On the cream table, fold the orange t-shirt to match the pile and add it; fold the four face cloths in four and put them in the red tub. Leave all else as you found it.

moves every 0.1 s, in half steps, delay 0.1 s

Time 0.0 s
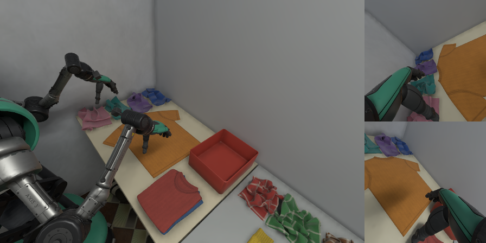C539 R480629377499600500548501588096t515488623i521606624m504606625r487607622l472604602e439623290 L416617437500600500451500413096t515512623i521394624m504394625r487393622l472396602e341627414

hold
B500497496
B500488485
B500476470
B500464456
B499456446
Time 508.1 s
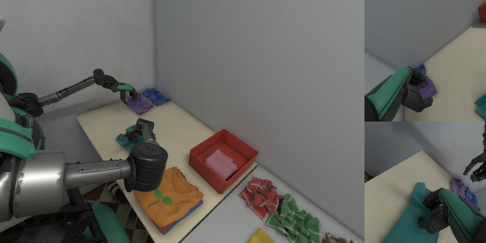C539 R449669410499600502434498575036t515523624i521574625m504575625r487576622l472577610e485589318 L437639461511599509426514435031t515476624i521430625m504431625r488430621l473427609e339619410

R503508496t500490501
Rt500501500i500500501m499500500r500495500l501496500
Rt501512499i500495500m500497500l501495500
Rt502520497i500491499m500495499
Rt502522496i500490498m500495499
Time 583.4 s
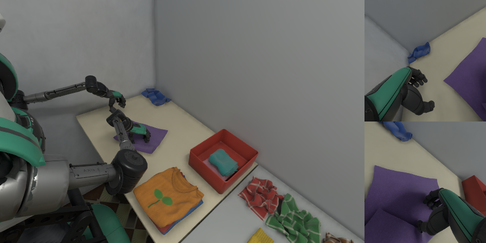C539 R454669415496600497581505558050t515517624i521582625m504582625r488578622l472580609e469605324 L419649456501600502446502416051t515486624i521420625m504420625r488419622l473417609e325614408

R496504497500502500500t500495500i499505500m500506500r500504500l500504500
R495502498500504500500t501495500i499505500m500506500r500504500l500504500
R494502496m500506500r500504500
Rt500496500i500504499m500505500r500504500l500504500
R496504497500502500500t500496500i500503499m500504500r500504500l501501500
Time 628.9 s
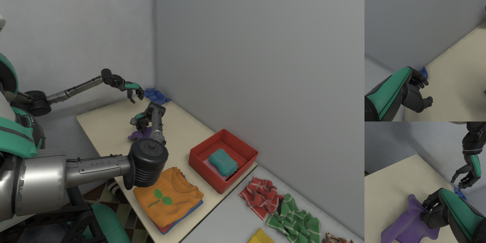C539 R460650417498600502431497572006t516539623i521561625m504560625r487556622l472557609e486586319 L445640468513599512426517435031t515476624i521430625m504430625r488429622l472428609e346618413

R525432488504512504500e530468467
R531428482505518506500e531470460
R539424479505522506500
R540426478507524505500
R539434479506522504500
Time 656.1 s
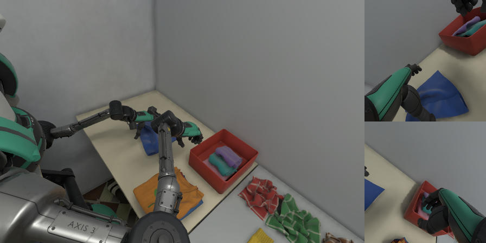C539 R514627377510599509574486565031t515524624i521570626m504570625r488570622l472572609e496580271 L471647414515598512422519441096t515528614i521378614m504378615r488377611l471382591e365632383

R496502504 L477496556495500507500t500501499i500505503m500504503r500503503l500501501e486486561
R494502505 L478498554t500496503i500510508m500512509r500508506l500505505e489488546
R492506506 L479498548496500504500t500492505i500510508m500511508r500505504l500509507
R489508505498500501500 L481500547496500504500i500512507m500512507r500509505l500510508
R488510508498498501500 L479500548496500504500t500493504i500507504m500505503l500506504
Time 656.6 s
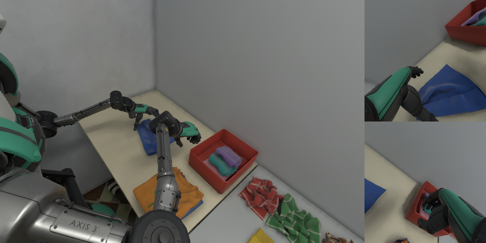C539 R513629378511599509574486565031t515524624i521570626m504570625r488570622l472572609e496581272 L466647427510599508421513440096t515521618i521388621m504388622r488385617l472391599e362629394

R486514512499498503500 L477504552497500504500t500494503i500507503m500508503r500510504l500505504
R483518515499498503500 L478506554497500504500t500494503i500505502m500505501r500505503l500504503
R479520517497498504500 L478508554497500504500t500493503i500509502m500509501r500508502l501507504
R478522520496496502500 L478508551496500504500t500491503i500508501r500506501l501503502
R480522519496496502500 L478510546496500506500t500491503i500507501m500506501r500510500l500505503
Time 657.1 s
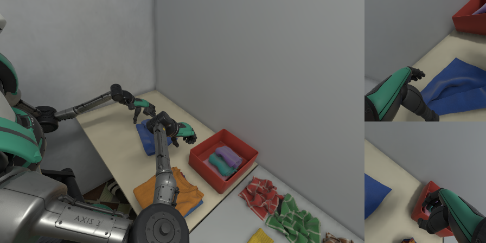C539 R508633382508599507573489567031t515524624i521570626m504570625r488570622l472572609e496584277 L460649440506600505420508440096t515511623i521401625m504399625r488398622l472399604e359627399

R478524520497496504500 L481510543t500492501i500505500m500506500r500504500l500504502
R478524518497496504500 L486510538497500504500t500494500i500506500m500506500r500507500l500507503
R476524519497496504500 L489510532m500505500l500502501
R477524521497496504500 L493514526497500504500t500493500i500505500m500505500r500509500l500505502
R474528524497496504500 L495520521i500506500m500505500r500504500l500506503
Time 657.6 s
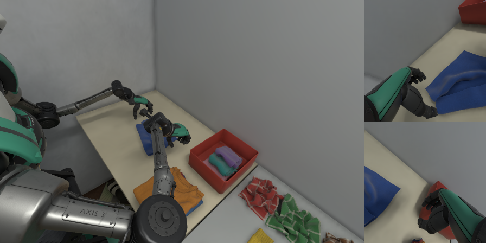C539 R503639387505600505571493570031t515524624i521570626m504570625r488570622l472572609e495587282 L456652449503600502420504440078t515501624i521409625m504407625r488408622l472404607e359625403

R471532528496496504500 L496524520497500504500t500490500i500506500m500505500r500504500l501508502
R470534529496494504500 L497528517t500495500i500505500m500505500r500504500l500507501
R470530526496494504500e494508532 L498526514499498503500t500496500i500505500m500505500l500504500
R477524521 L498522510t500496500m500505500r500504500l499500499
R485514514498498501500 L500514504498500501500t500499500i500501500m499500500r499504500l499498498
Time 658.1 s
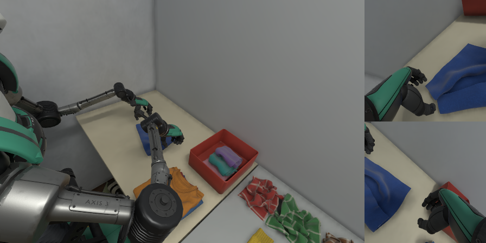C539 R496647393501600502568498573031t515524624i521570626m504570625r488570622l472572609e493590290 L456658453500600501421501439060t515492624i521417625m504415625r488414622l473418611e360624404

R494506505500498500500 Lt500493500i500503500m500501500l499498498
R498500501 L500500500500500500500t500499500i500501500m500502500r500501500l500496498
Lt500496500i500503500m500502500r500501500l500499499
Lt500501500i500499500m500502500
hold
Lm500501500
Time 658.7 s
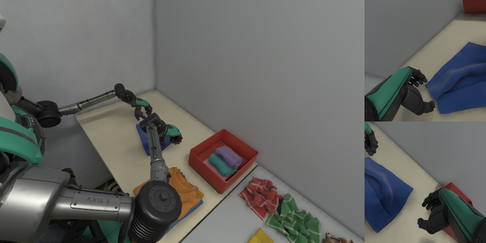C539 R495648394501600502568498574031t515524624i521570626m504570625r488570622l472572609e493591291 L456659453500600500421500439055t515488624i521419625m504418625r487417622l473416609e360624404

L502504499
L505514497499500503500
L509524496497500504500
L509530496497500504500
L505532497
L502530499
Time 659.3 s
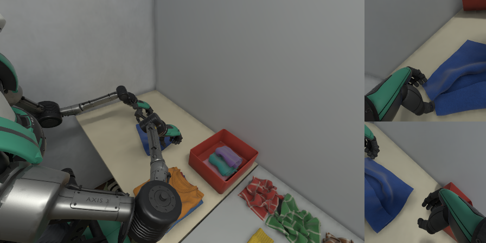C539 R495648394501600502568498574031t515524624i521570626m504570625r488570622l472572609e493591291 L457664453498600499421498439055t515488624i521418625m504418625r487417622l473416609e362624403

L500524500
L500518500
L500512500
hold
hold
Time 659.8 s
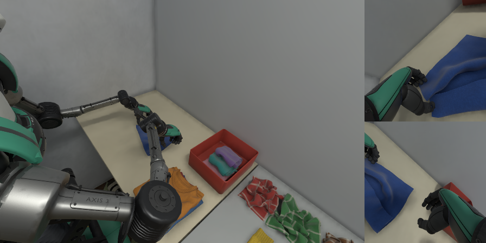C539 R495648394501600502568498574031t515524624i521570626m504570625r488570622l472572609e493591291 L457669453498600499421498439055t515489624i521418625m504418625r487417622l473416609e362625402

hold
Lt499500500
L499502498i501499500
hold
L500504500
hold
hold
Lm500499501
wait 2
L499502498t500503500i500497500m500496500r500497500l500497500
L496504497t500504500i500496501
L496504496t500507500i500494501m500493500r500495500l500496500
L494504496t500507500i500495500
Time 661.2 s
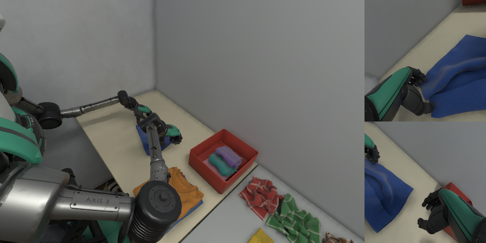C539 R495648394501600502568498574031t515524624i521570626m504570625r488570622l472572609e493591291 L457669452498600499421498439060t515490624i521415626m504415625r487415622l473413609e362625402

L494504496t500507500i500494500m500494500r500496500l500498500
L495504498t501506500i499495499m500495500l500498500
L495502498t501507499i499493499m500493499r500496500l500497499
L494502496t501506499m500494500l500497499
L494504496t500507499i500493499m500493500r500495500l500495498
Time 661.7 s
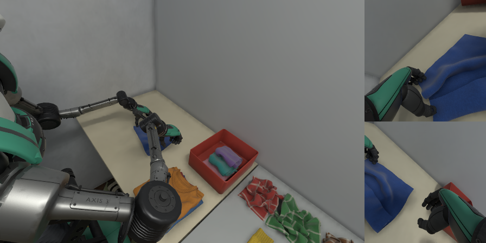C539 R495648394501600502568498574031t515524624i521570626m504570625r488570622l472572609e493591291 L456669451498600499421498439078t515500624i520406625m504406625r487409622l473409609e360625401

L494504496t500506500
L494502496t500506500i501495500m500494500r500495500l500495498
L494502496i501498500
L495504498t500504500i500499501m500495500r500496500l500497498
L495504498i500501501
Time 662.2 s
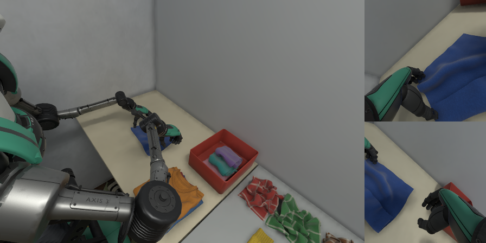C539 R495648394501600502568498574031t515524624i521570626m504570625r488570622l472572609e493591291 L455669450498600499421498439094t515508624i521400625m504399625r487403622l472403606e359626401

L494504496t500504499i500499501m500496500r500496500l500496498
L494504496t501502499
L494504496t501503498i500497499m500496500r500495500l499494497
L494504496t501502499
L494504496t500504498i500496498m500496500r500495499l500497498
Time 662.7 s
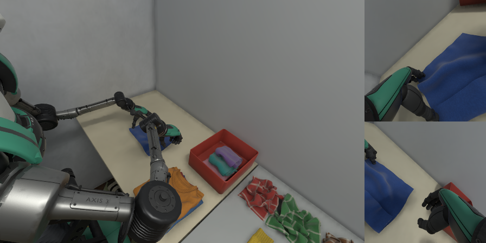C539 R495648394501600502568498574031t515524624i521570626m504570625r488570622l472572609e493591291 L454669450498600499421498439096t516512622i521398625m504394625r487397622l472398604e358626400

L494504496t500503500i500498499r500498499l500499499
L494506496i500497499
L494506496500500500500i500497499r500499500l499497498
L494504496t500501499i500493497m500499499r501495498l499493496
L494504496i500493497r501495498l500494497
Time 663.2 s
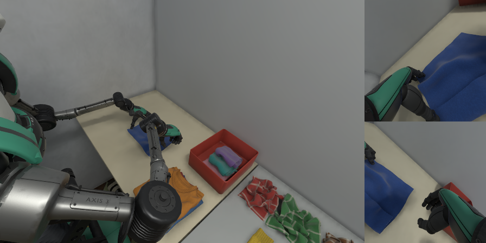C539 R495648394501600502568498574031t515524624i521570626m504570625r488570622l472572609e493591291 L453670449499600500420499439096t516516622i521396625m504389624r487393621l473399604e356627400

L494506496i500492496m500500499r500495498
L494506496t499504497i501488493m500498497r500496498l500496497
L494504496t499500499i501493495m500502499r500499500l499497498
L494504496t499506495i501489492m500497497r500496497l499493495
L496504496t500501497i500498496m500502501r500501500l500499499
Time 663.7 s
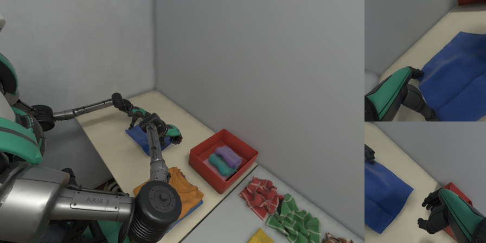C539 R495648394501600502568498574031t515524624i521570626m504570625r488570622l472572609e493591291 L451670448499600500420499439096t515519620i521387621m504387621r488387619l472391599e355627399

L496506496t500507494i500496497m500496497r500495497l500495496
L496504496t500510494i499497498m500493495r500493496l500494495
L494504496t500510495m500493495
L495504498t501507496i500495497m500492494r500494495l499495495
L495504498t501500500i500497498m500496497
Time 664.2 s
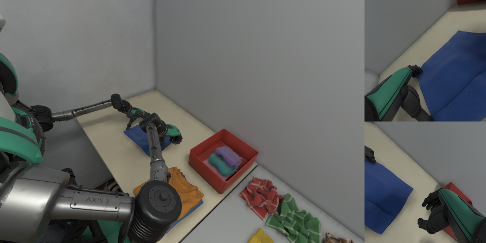C539 R495648394501600502568498574031t515524624i521570626m504570625r488570622l472572609e493591291 L450671447499600499421499439096t514531612i521381615m504379616r487380614l472383593e353627398

L496504496t501500500i500495497m500496498r500495496l499496496
L496504496i500497498m500499500
L496506497
L497506499
Lt499500500
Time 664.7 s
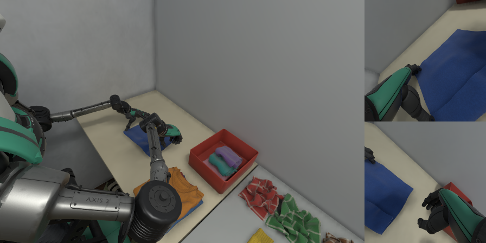C539 R495648394501600502568498574031t515524624i521570626m504570625r488570622l472572609e493591291 L449672446499600499421499439096t516531611i521376612m504374613r487374609l471379588e352627398

Lm500501500
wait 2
Ri500501500m500501500r500501500l500501500 L499496498t500498501i500502501r500505503l501503503
R499502503t500498500i500502500m500502500r500502500l500502500 L499486498t500494504i500504502m500502501r500507505l501505505
R497504504500498500500 L500476500t500489507i500507504m500504502
R496504504t500498500m500502500r500502500l500502500 L499470503499500498500t500486508i500508504m500504502
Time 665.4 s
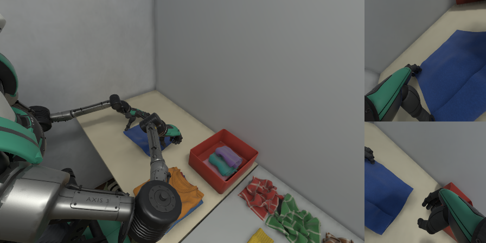C539 R495648395501600502567498574034t515523624i521571626m504571625r488572622l472574609e493591292 L449670446499600499421499439096t515526615i521379614m504376613r487380613l472383593e352627398

R496504504498498501500i500501500 L500474500t500488505m500504501
R497504504 L500482500t500504497i500500501m500503503r500501501l500502501
R498502501 Lt500506497i500499501m500502503
Lm500502503l500501501
Lt500500501i500499500m500499500
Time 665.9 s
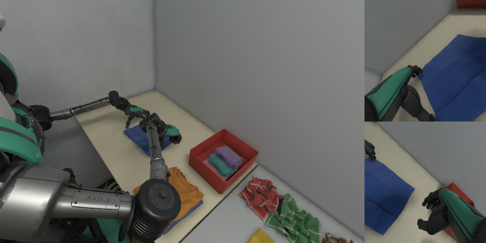C539 R494649395501600501567499575035t515522624i521572626m504572625r488573622l472575609e493592292 L449667446499600499421499439096t515523617i521383617m504381617r488382615l472386594e352627399

Lt500501500i500499500m500501501l500499500
R498500501
Rt500499500m500501500r500501500 L500498500i500502501m500501501r500501501l500501501
R496504504500498500500 L499496498t500498501r500502502l500503502
R495506507i500501500l500501500 L499494498t500495502i500504502m500501500r500506503l500506504
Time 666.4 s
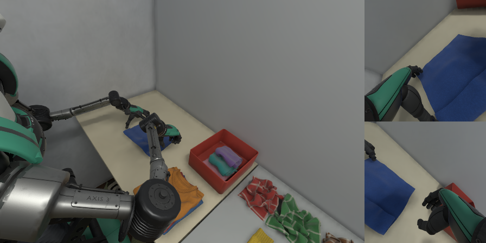C539 R494650396501600501566499575036t515521624i521572626m504573625r488573622l472575609e493592293 L449666446499600499421499439096t515523617i521383618m504381618r488383616l472386595e352627399

R491508509500498500500t500498500m500501500r500501500 L498492496502500499500t500498501i500503502m500504502r500504502l500502502
R491508509500498500500t500499500i500501500l500501500 L498492496t500496502i500505503m500506504r500505503l500504503
R490510512500496500500t500498500i500502500m500502500r500502500l500502500 L498492496502498499500t500492505i500504503m500511507r500504503l500505504
R489510514i500501500m500501500r500501500l500501500 L498490496i500505503m500505503r500506503
R487512515502496499500t500498500i500502500m500502500r500502500l500502500 L498490496501498497500t500492504i500509504m500508503r500506502l500504503
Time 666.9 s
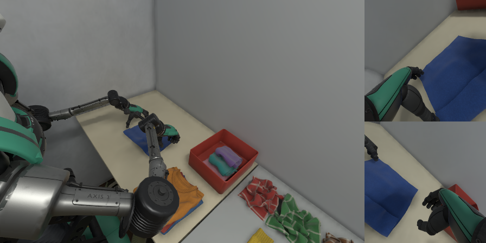C539 R491652398501600501565499576040t515519624i521574626m504575625r487575622l472577609e491593295 L449664445500600500421500439096t515515622i521389622m504391624r488390620l472393601e351627398

R487512513502496499500i500501500m500501500r500501500l500501500 L498490496t500494502i500507503m500506501r500507501l501506503
R487512513500496500500t500498500i500502500m500502500r500502500l500502500 L497492495t500491502i500509503m500511502r500510501
R487512513500496500500i500501500m500501500r500501500 L497490495502500499500t500497501i500508501m500510501r500507500l500503502
R488514513i500502500r500501500l500502500 L498494496t500493500i500507500m500506500r500505500l500503502
R490514512500496500500i500501500r500501500 L498496496t500495500i500505500m500504500r500505500
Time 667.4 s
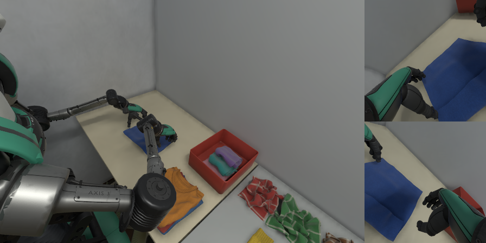C539 R488655402501600501562499578044t514517624i521576626m504577625r487577622l472579609e490595299 L448662444501600501421502438088t515506625i521403625m504403625r488402621l472399604e350627398

R492512511 L500498496t500490500i500505500m500505500r500505500l500506503
R492510511500498500500 L499498494t500496500i500506500m500506500r500506500
R491510509502498499500 Lt500496500r500505500l500508503
R491512509 L497500495t500496500i500505500m500506500r500506500l500505502
R493512508500498500500 L497502495t500491500i500506500m500505500r500505500l500508502
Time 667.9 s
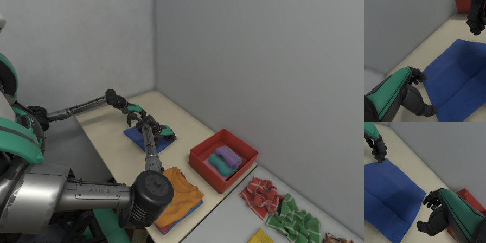C539 R486658404501600501560498580044t514517624i521577626m504577625r487578622l472580609e488597301 L448662443501600501421502438071t515497625i521411625m504410625r488410621l472409608e350628397

R492512511 L497502495t500496500i500506500m500506500r500505500l500507501
R492512511500496500500 L498504496t500493500i500506500m500505500r500505500
R493512508 L498504496t500497500i500506500m500505500r500505500l500504500
R495512507 L498504496i500505500m500505500r500505500l500504500
R496514504 L500504496t500497500i500504500m500505500r500505500
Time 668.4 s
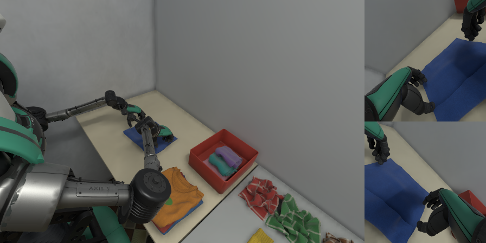C539 R485662407501600501559498581044t514517624i521577626m504577625r487578622l472580609e487598303 L447663442501600501421502438054t515489625i520420625m504419625r488418621l472418610e349628396

R496514504 L501506497t500497500
R496516502 L500508500t500496500
R498518501 L498514501t500498500i500502500m500501500
R500522500e497502504 L500520500t500500499i501500500l500499500
R500518500 L499520498t500499500l500500499
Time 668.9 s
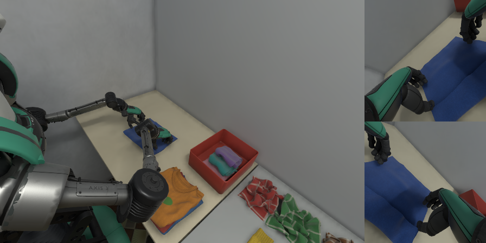C539 R484666407501600501559499581044t514517624i521577626m504577625r487578622l472580609e485600305 L447666442501600501421502438047t515485625i521423625m504422625r488421621l472419610e349628396

R500514500 L500516500t500499500l500501500
R500510500500498500500 L500510500l500501500
L500504500
hold
hold
hold
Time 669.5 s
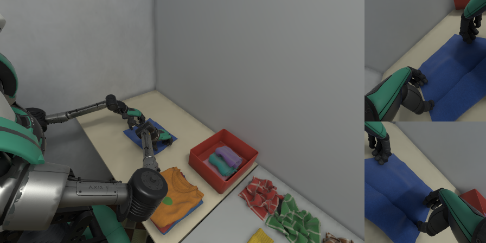C539 R484668407501600501558498581044t515517624i521577626m504577625r487578622l472580609e485600305 L447668442501600501421502438047t515484625i521422625m504422625r488421621l472420609e349628395

R500502500 L501502502
R501506502500502500500 L503506501
R499510503 L503508501
R499508503t501499500 L503510501500498500500
R500510500
Rm501501500 Lt500498500
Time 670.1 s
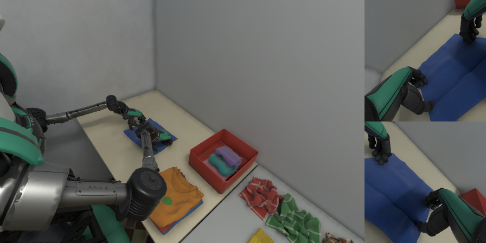C539 R484669408501600501559498581045t514517624i521577626m504576625r487578622l472580609e484601306 L448669442501600501422502438048t514485624i521422625m504422625r488421621l472420609e350628395

Rt502499501
Lt501498500
Rm500501500
hold
Lt502497500
Rm500501500
R500510500t503499500
Rt502501500i500499500r500497500l500497500 Lt501498500r500503500l500502500
Rt502509499i500495499m500498500r500494500l500494500 L500508500t501491499i499504500m500502500r500506500l500506500
Rt502516498i500492499m500496500 Lt502484498i499507499m500504499
R500508500t502519496i500490498m500495499r500496500l500496500 Lt502480497i499510499m500506499r500504500
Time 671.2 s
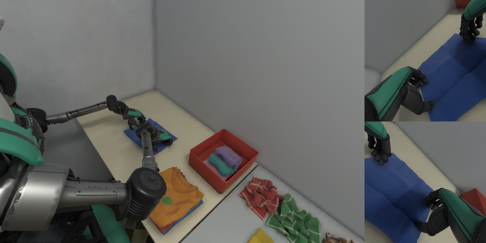C539 R484669408501600501559499581041t514519624i521574625m504576625r487574622l472576609e484601306 L448669442501600501422501438044t514482624i521424625m504423625r488425622l472424609e350628395

R502508499t501516497i500492499m500495500r500497500l500496500 Lt502483497i500509499m500506499r500504500l500503500
Rt501507499m500495500r500495500l500495500 Lm500506499r500505500l500505500
Rt500499501i500498500m500497500r500495500 L500506500t500499500m500504500r500506500l500506500
R501508497500500500500t500496502i500499501r500495500l500495500 L500506500t499504501r500505500l500505500
Rt499494502i500500501m500499501r500496500 Lt499506503i500499501m500502501r500504500l500504500
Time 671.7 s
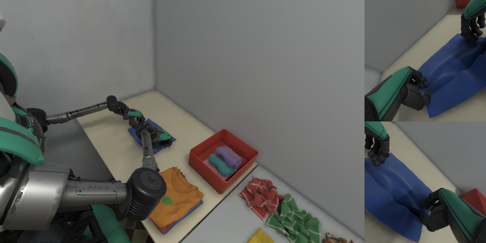C539 R484670408501600502559498581017t516536622i521566624m504569624r487567622l472569609e484601306 L448670442501600501422502438016t516464621i521434624m504431624r488433622l472431609e350629395

R499510498t499494502 L500508500t499507503
Rm500499501r500498500l501498500 Lt499507502r500502500
Rm500499500r500498500l501498500 Lt499506501i500501500m500502500r500503500l500503500
hold
Rt500494501i500503500m500501500r500502500l500502500 Lt499507502i500499500m500499500r499498500l500499500
R500510496t499491502i500505501m500502501r500507500l500507500 Lt499510502i500496500m500496500r499492500l500493500
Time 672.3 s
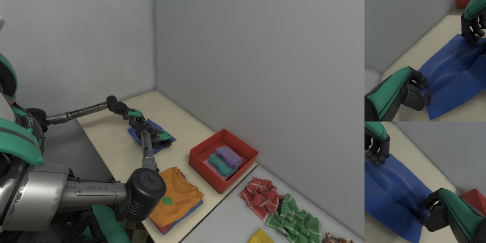C539 R484670408501600502559497581018t516533623i521565625m504568625r487562622l473565609e484601306 L448670442502600501422502437018t516466622i521434625m504433625r488438622l472436609e350629395

Rt499489502i500506501m500503501r500509500l500509500 L497510499t499512502i500494500m500495500r500490500l501490500
Rt500489502i500505501m500503501 Lt500512502m500495500
Rt500489501i500504500m500503500 Lt500512502i501496500
Rt500490501i500504500 L498510501t500512503i501498501m500498501l500499500
Rt500490501m499502500 Lt500513503i500500501
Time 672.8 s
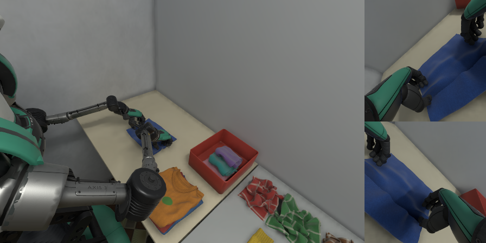C539 R484670408501600502559498581030t515526624i521571625m504571625r487572622l473574609e484601306 L448669442502600501422502437030t515473623i521428625m504428625r488428622l473426609e350628395

R499510498t500497501i500501500r500497500l500497500 L497510499t500505501i500502500m500502500r500502500l500502500
Rt501506500i500496500m500499500r500495500l500495500 Lt500496499r500505500l500505500
Rt501514498i500492499m500496500l500495500 L497510499t501488498i500506499m500504499r500505500
R501510497t502518495i500490498m501495499 Lt501485497i500507499m500504499
Rt502516496i500491498m500495499r500497500l500497500 Lt502485496i499507498
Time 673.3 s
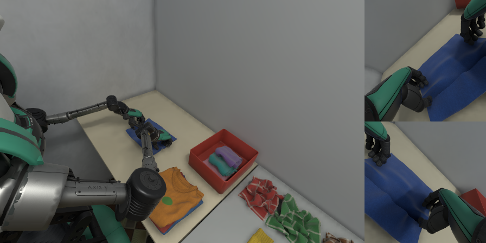C539 R484670408501600502559498581022t515532623i521567625m504569625r487567622l473569609e484601306 L448669442501600501422502437024t515470623i521432625m504430625r488432622l473431609e350629395

Rt501508498m500496499r500497500l500497500 Lt501489497i499505499m500504499r500503500l500503500
Rt500501500i500498500m500497500r500497500l500497500 Lt500497500i500502500m500503500r500503500
R500508496t499496502i500500501r500497500l500497500 Lt499504502i500499501m500501500l500503500
Rt499494502i500501501m500499501r500497500 L497506499t499506503m500501501r500502500l500503500
R500510496t499494502i500502501m500500501l500498500 L497508499t499507503r500502500
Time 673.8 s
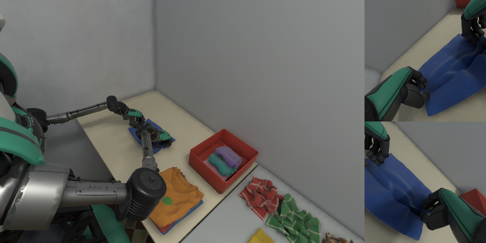C539 R484670408501600502559497581008t517540621i521562624m504565624r487563622l472565609e484601306 L448670442502600501422502438010t516460621i521437624m504433624r488436622l473434609e350629395

Rt499494502r500498500l500498500 Lt499506502r500502500
Rt499495502i500502501 L500510500r500502500l500502500
R501512497t499495502 Lm500501500
Rt499494502i500503501r500502500l500502500 Lt500506502i500499501r500499500l500499500
Rt499493502i500502501m500499501r500504500l500504500 Lt499508502i500500501m500502500r500497500l500496500
R500512496t499492502 Lt499509502
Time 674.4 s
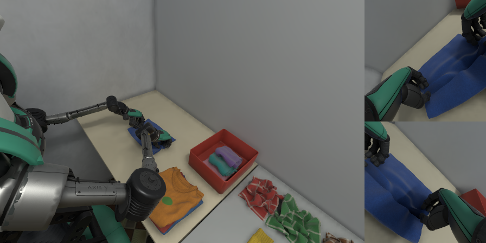C539 R484670408501600502559497581012t516536623i521562625m504565624r487561622l472564609e484601306 L448670442502600501422502437013t516463622i520436625m504434625r488438622l473436609e350629395

R500510496t499495502i500499501m500498501r500501500l500500499 Lt499506502i501502500m500503500r499500500l500500499
Rt500501500i500499500m500499500r500496500l500495500 L497510499t500500501m499500500r500504500l500504500
Rt501509498i500495499m500498499r500495500 Lt501493498i500505498m500502499
Rt501514496i500493498m500496499r500495500l500496500 L497510499t501486496i499508498m500504499r500504500l500504500
Rt501514496i500493498m500496499 Lt501487496
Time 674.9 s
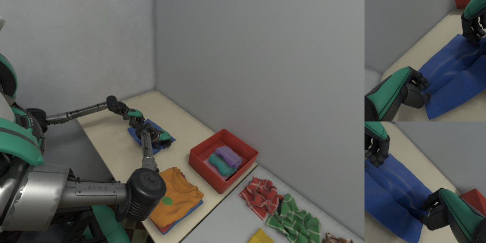C539 R484670408501600502559497581008t516538623i521560625m504563625r487560622l472561609e484601306 L448670442502600501422502437008t516461622i521440624m504436624r488440622l472437609e350629395

Rt501511496i499493498m500496499r500498500l500498500
Rt500510496m500497499r500498500 Lt501489496i500507498m500504499r500502500l500502500
Rm500497499l500498500
Rt501510496i500492497 Lm500504499r500502500l500502500
R501512497r500499500 L498510501t501489496i500508498
hold
Rm500497500 Lr500501500
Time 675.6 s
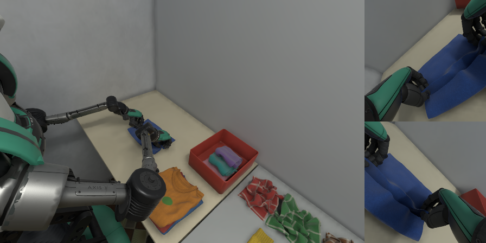C539 R484670408501600502559497581001t517542622i521559624m504559624r487556622l472558609e484601306 L448670442502600501422503438003t516459622i521441625m504441624r487444622l472442609e350629395

Lt501488495m500503499l500501500
R501510497 Li499508497r500501500
Rt500511496
hold
R501512497
Rl500499500
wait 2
R501500497 L498498501
R501488497 L498486501
R504468498500500500500i499491498r500499500 L499466503500500500500
R504448498 L500446504502502499500
